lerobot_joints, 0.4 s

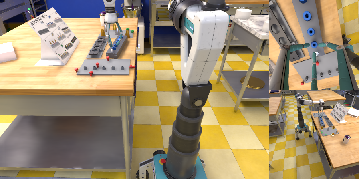R joints 29 102 -35 95 -80 82 53, 381 -565 977, 0 0 -100, -58 82 0, 37, tips 0 -25 199, 22 12 199, -22 13 199. Torso joints 361. Base. Camera 280 666 1438, -2 -83 -56, -100 4 -2
{"j1.pos": 28.7, "j2.pos": 102.0, "j3.pos": -34.6, "j4.pos": 95.2, "j5.pos": -80.4, "j6.pos": 81.7, "j7.pos": 53.1, "grip.pos": 21, "thumb_x.pos": 0.0, "thumb_y.pos": -25.1, "thumb_z.pos": 199.4, "index_x.pos": 21.8, "index_y.pos": 12.2, "index_z.pos": 199.1, "middle_x.pos": -21.6, "middle_y.pos": 12.7, "middle_z.pos": 199.2, "t1.pos": 361.2, "forward.pos": 0.0, "left.pos": 0.0, "turn_left.pos": 0.0}

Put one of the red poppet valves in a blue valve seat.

{"j1.pos": 28.4, "j2.pos": 89.7, "j3.pos": -20.8, "j4.pos": 102.3, "j5.pos": -89.5, "j6.pos": 95.6, "j7.pos": 67.1, "grip.pos": 18, "thumb_x.pos": 0.0, "thumb_y.pos": -23.8, "thumb_z.pos": 199.8, "index_x.pos": 20.0, "index_y.pos": 11.7, "index_z.pos": 199.7, "middle_x.pos": -20.0, "middle_y.pos": 11.8, "middle_z.pos": 199.7, "t1.pos": 361.1, "forward.pos": 0.0, "left.pos": 0.0, "turn_left.pos": 0.0}
